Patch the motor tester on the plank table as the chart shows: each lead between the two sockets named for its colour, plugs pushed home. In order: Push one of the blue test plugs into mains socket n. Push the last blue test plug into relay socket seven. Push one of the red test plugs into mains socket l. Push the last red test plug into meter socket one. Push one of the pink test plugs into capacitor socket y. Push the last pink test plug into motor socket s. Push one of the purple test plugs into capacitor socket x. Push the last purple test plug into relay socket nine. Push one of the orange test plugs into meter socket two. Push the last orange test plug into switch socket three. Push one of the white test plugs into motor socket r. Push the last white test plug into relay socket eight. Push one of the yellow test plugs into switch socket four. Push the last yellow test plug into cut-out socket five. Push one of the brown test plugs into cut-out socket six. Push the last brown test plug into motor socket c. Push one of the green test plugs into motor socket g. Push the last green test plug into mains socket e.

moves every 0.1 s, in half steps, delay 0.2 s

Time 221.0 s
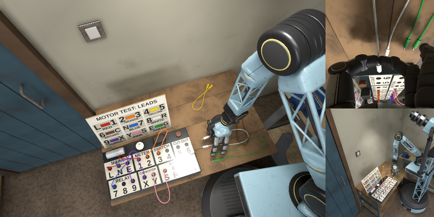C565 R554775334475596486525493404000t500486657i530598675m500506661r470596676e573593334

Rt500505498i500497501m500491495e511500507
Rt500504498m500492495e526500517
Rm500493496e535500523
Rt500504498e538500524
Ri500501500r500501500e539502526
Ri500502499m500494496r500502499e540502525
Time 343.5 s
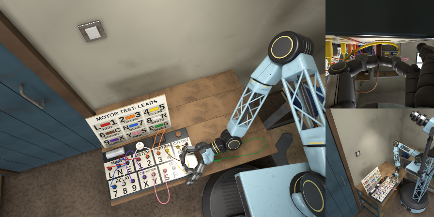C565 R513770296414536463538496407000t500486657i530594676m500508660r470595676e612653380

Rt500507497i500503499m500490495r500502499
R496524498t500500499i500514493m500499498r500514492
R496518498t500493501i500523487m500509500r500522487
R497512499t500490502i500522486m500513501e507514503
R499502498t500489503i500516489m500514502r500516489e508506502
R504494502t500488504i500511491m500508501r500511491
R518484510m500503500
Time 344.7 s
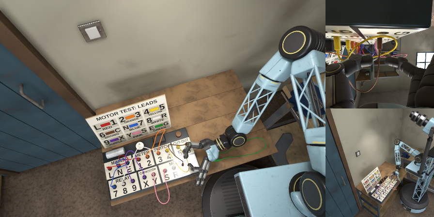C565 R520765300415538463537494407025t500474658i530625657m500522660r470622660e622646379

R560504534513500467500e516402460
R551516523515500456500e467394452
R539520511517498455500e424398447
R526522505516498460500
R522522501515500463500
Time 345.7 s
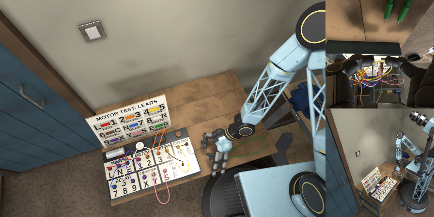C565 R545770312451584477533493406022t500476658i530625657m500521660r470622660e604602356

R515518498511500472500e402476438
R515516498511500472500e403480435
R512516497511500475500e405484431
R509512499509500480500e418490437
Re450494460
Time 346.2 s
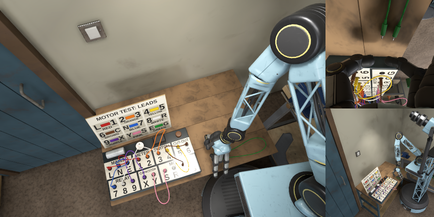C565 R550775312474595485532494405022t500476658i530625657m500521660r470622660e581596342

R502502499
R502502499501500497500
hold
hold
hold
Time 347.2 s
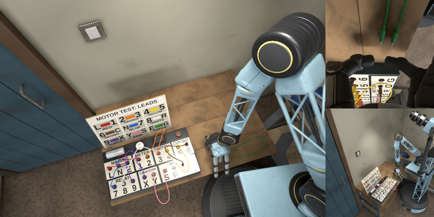C565 R552777312483598489531495405022t500476658i530625657m500521660r470622660e569594334

R500500500e474502511
Re472504512
Re472504515
Re469504514
Re469506514
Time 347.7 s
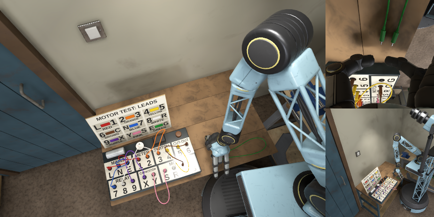C565 R552777312483598489531495405022t500476658i530625657m500521660r470622660e563595337

Re470506513
Re472506512
Re474506511
Re477506512
Re477504512
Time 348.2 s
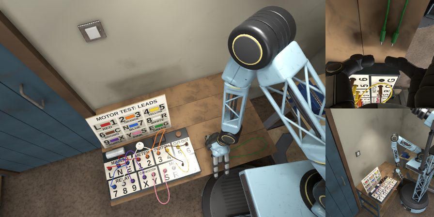C565 R552777312483598489531495405022t500476658i530625657m500521660r470622660e556596341

Re478504511
Re480504510
Re482504509
Re485502507
Re489502504
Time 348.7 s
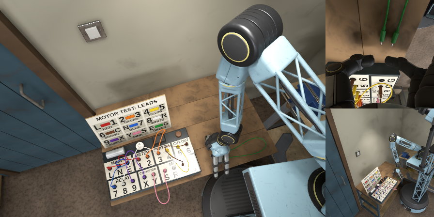C565 R552777312483598489531495405022t500476658i530625657m500521660r470622660e550597345

R500498500e492500502
Re494498501
hold
hold
hold
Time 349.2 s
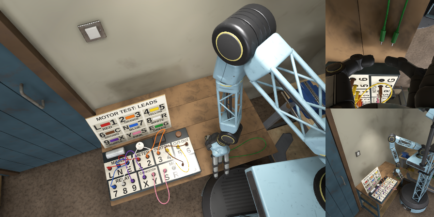C565 R552777312483598489531495405022t500476658i530625657m500521660r470622660e547598346

hold
R508504502498500501500
R520510502498502504500
R538520505497506507500
R554532508497508507500
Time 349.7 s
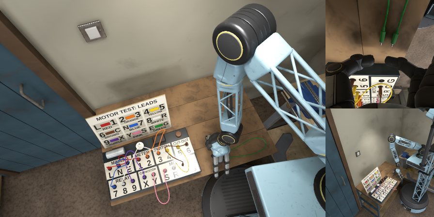C565 R553778312483598489531495405022t500476658i530625657m500521660r470622660e548598347

R560540511495508508500
R556542508495508508500
R538542505497506507500
R520538502t500501500m500498500r500503497
R507526500498502501500t500505500m500495500e512528516
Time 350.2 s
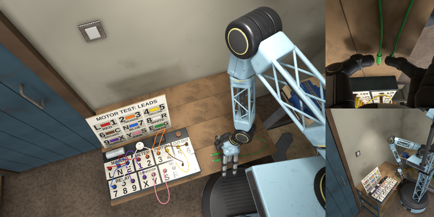C565 R567787314476596487525493403022t500476658i530625657m500521660r470622660e561612361

R501512502m500495500e510516508
Rm500495500e501508502
R501506497t500502501m500495500
Rt500502501m500495500e501506502
Rm500495500
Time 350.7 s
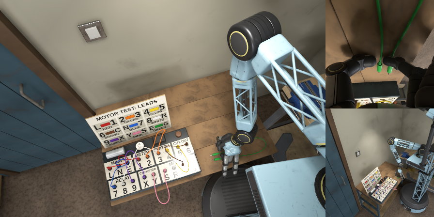C565 R568792315474596487524493403012t500481657i530625657m500516660r470621660e564619365

Rt500503501m500495500
Rm500495500
Rt500503501m500495500
Rt500503501m500495500
Rt500503501m500495500
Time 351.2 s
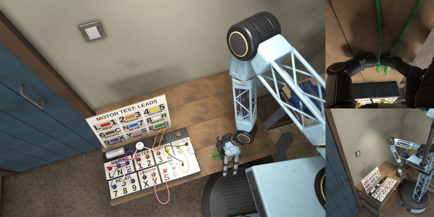C565 R568792314474596487524493403003t500483656i530625657m500509660r470621660e564619365

R499502498t500503501m500495500
R499498498t500503501
R499492498t500501500m500496498
R499474498t500507497i500496503m500488493r500501499e506470499
R500454500t500511494i500493506m500481487r500497503e510450494
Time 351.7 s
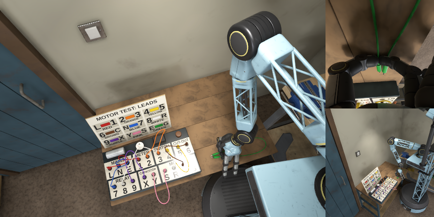C565 R568791314474596486524492403000t500485658i530625657m500506661r470621660e564619365

R500438500t500508496i500493506m500486491r500492506e515434491
R500434500t500506497i500492506m500489493r500491507e516426488
R500448500i500492506r500492506e514442489
R500470500t500508496i500492506m500487491r500492505e510466494
R500486500t500507496i500492505m500488492r500496503e506484499
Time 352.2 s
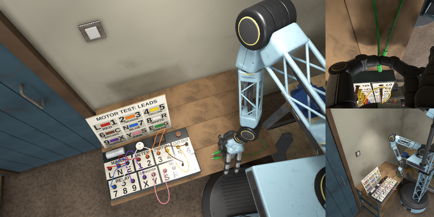C565 R568777314474596486524492403000t500486658i530616664m500506661r470613667e567605363

Rt500506497i500492505m500488493e505496501
Ri500492505r500497502
Ri500492505r500499500
R500498500502500499500m500489493
R492486498504500491500i500497502m500490494e469474472
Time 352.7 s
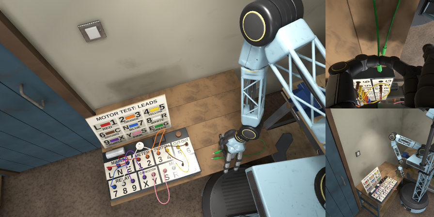C565 R568775314474596486524492403000t500486658i530604672m500506662r470606672e569600362

R481470492507500484500t500505497i500499500m500491494e438448439
R477462488509500480500e415436413
R478462490510500478500m500490494e414440400
R479464492510500478500t500506497i500498501e418442395
R480466491509500480500i500497501m500489493e425446391
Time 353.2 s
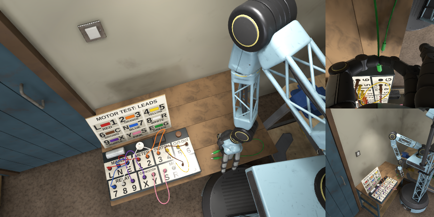C565 R565768313486599491523495403000t500486658i530599675m500506662r470602674e557591351

R480466491509502480500t500507496m500488492e431450385
R479466492509500480500i500498501e436452382
R479466492508500479500i500498501e442458381
R479472492510500478500e447470380
R480478491511500479500e448480382
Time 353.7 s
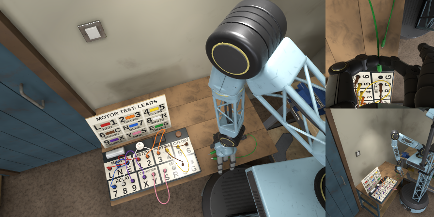C565 R560759311504600499522498402000t500486658i530596676m500506662r470602674e539577323

R479482489509502480500e451490380
R479482492509502480500
R480482493509500480500
R479480492509500480500
R480482491511500479500t500506497m500489493
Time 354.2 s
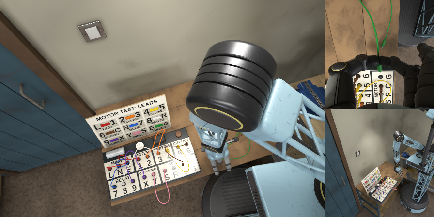C565 R554753309522597507521502402000t500486658i530595676m500506662r470602674e526572294

R475488489513500476500t500507496m500488492e467520394
R469494488515500470500e465536399
R467498487517500466500e465548407
R466500486516500465500e465558411
R462508483516500465500e463570427
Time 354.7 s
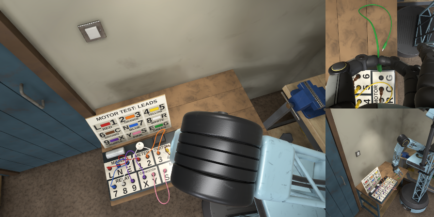C565 R548749307544588517522507403000t500486658i530595676m500506662r470602674e518575267

R456522482517500466500e460588440
R457536484514500473500e463592457
R467546487508500486500e472578477
R480544493t500505497i500499500m500491494e481554492
R489530497500500500500t500504498m500492495
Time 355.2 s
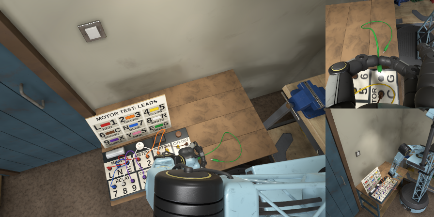C565 R537754303566570527525514404000t500486658i530595676m500506662r470602674e509594250

R492516498m500493496
R497508499i500504498r500508495
Ri500506497r500509494
Ri500507497r500509494
Rr500507495
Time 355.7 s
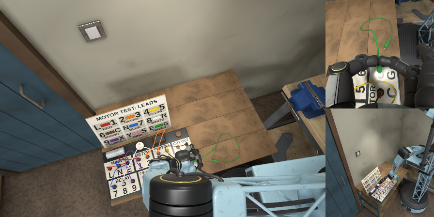C565 R535760302567569527525514404000t500486658i530595676m500506662r470603673e506603249

R500500500
R500504500i500502499
R497512499
R497520499
R497526499
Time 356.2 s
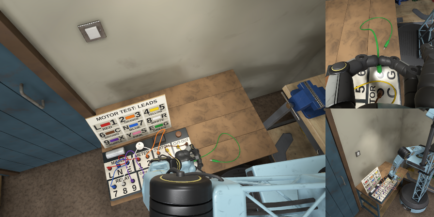C565 R535761302567569527525514404000t500486658i530602673m500506662r470607671e506603249

R497526499
R497520499
R495510499
R492504498
R484500496
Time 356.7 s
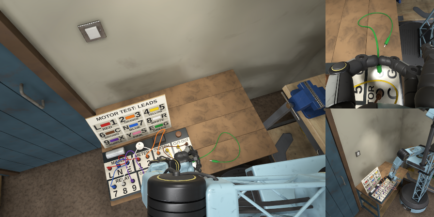C565 R534767302567569527525514404000t500486658i530602673m500506662r470607671e504609250

R477498493i500498501m500492495r500504497
R473500490t500505497i500496502m500491494r500503498e500506488
R476504491t500506497i500495503m500490494r500502498
R484510493i500495502m500489493r500502499
R492514498t500507497i500496502m500488493
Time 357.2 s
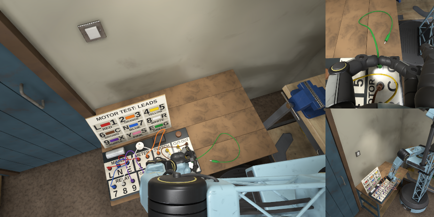C565 R529766300567569527525514404000t500486658i530600674m500506661r470606671e504609249

hold
R501508497
Ri500499500
Rr500501499
hold
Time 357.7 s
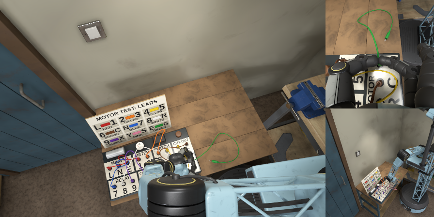C565 R527767300567569528525514404000t500486658i530596676m500506661r470607671e504610249

hold
R502506499
R503510501
R503516501
R503522501
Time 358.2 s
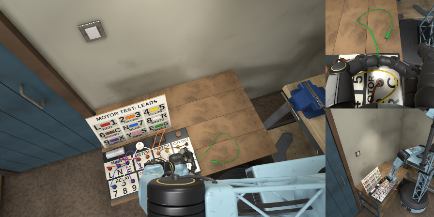C565 R527768300567569528525514404000t500486658i530595676m500506661r470603673e504611249

R505524501t500507497
R507526500
R508526502
R508524502
hold
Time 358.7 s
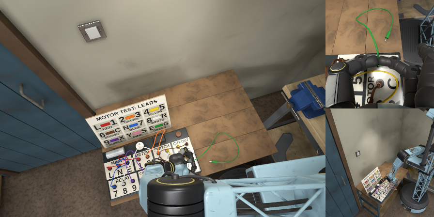C565 R528769300567569528525515404000t500485656i530595676m500505660r470603673e503612249

R507522500
hold
hold
R508522502
R510522501
R513524502
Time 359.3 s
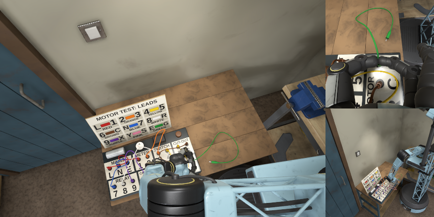C565 R528769300566570528525515404000t500485656i530595676m500506659r470603673e503612249

R514524503
hold
hold
hold
R513522502t500506500i500503499m500491497r500504498
R513520502t500500501i500513493m500501499r500508494
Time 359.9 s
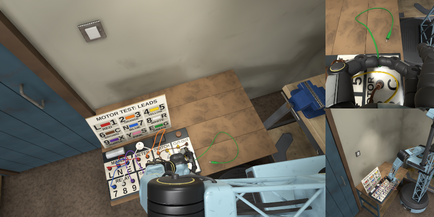C565 R528770300566570528525515404000t500485655i530595676m500506659r470603673e503612249

R511516503t500494502i500521488m500512501r500515489
R511510503t500491503i500526483m500516502r500512491
R510502501t500490505m500517503r500513490
R504488500t500492503i500511491m500509501r500510492
R491476496t500497501m500503500
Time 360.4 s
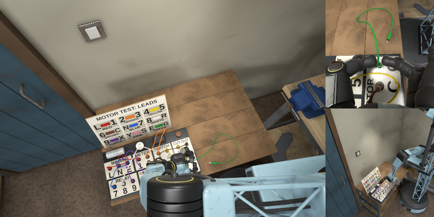C565 R529771301566569527525514404014t500480656i530618662m500517659r470616664e503612250

R477470493i500501499m500499500
R460456491t500501500i500503497e508470490
R446444492i500503497e511464491
R434434495e512460497
R436432499e513456499
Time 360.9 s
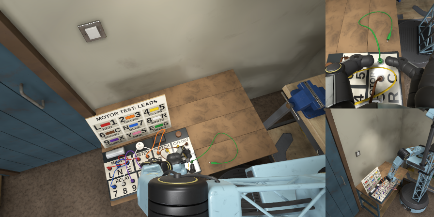C565 R523762299567569527525514404023t500476658i530623659m500522660r470625657e505607249

R471434501498502513500e525430492
R509438504495504526500e539402495
R534448506494506534500
R548480506493508539500
R558510507491508540500
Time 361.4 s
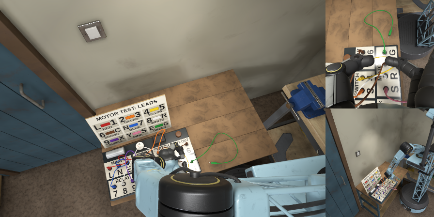C565 R515744299557578525521515403022t500476658i530622659m500522660r470625657e511589248

R560522506490508541500
R554528505490508538500
R547536504492506533500
R541540506491506528500
R541540506491506528500
